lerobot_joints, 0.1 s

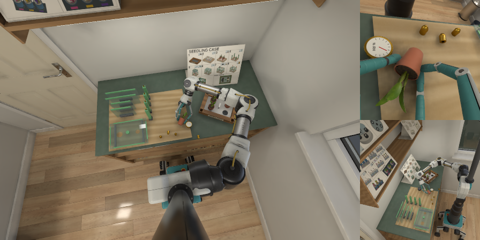R joints 76 39 -89 92 123 -84 -6, 440 -70 29, -57 42 -70, 59 81 1, 28, tips 0 -47 199, 6 4 198, -6 4 198. Torso joints 373. Base. Camera 56 -17 1032, 35 -6 -93, -17 -99 0
{"j1.pos": 76.4, "j2.pos": 39.2, "j3.pos": -88.9, "j4.pos": 92.1, "j5.pos": 123.2, "j6.pos": -84.4, "j7.pos": -6.0, "grip.pos": 16, "thumb_x.pos": 0.0, "thumb_y.pos": -47.5, "thumb_z.pos": 199.3, "index_x.pos": 5.6, "index_y.pos": 3.9, "index_z.pos": 197.8, "middle_x.pos": -5.7, "middle_y.pos": 3.9, "middle_z.pos": 197.9, "t1.pos": 372.6, "forward.pos": 0.0, "left.pos": 0.0, "turn_left.pos": 0.0}

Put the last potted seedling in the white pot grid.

{"j1.pos": 76.5, "j2.pos": 39.2, "j3.pos": -88.9, "j4.pos": 92.1, "j5.pos": 123.3, "j6.pos": -84.5, "j7.pos": -6.0, "grip.pos": 7, "thumb_x.pos": 0.0, "thumb_y.pos": -42.6, "thumb_z.pos": 198.3, "index_x.pos": 3.6, "index_y.pos": 0.9, "index_z.pos": 196.8, "middle_x.pos": -3.8, "middle_y.pos": 1.0, "middle_z.pos": 197.1, "t1.pos": 372.6, "forward.pos": 0.1, "left.pos": -0.2, "turn_left.pos": 0.0}
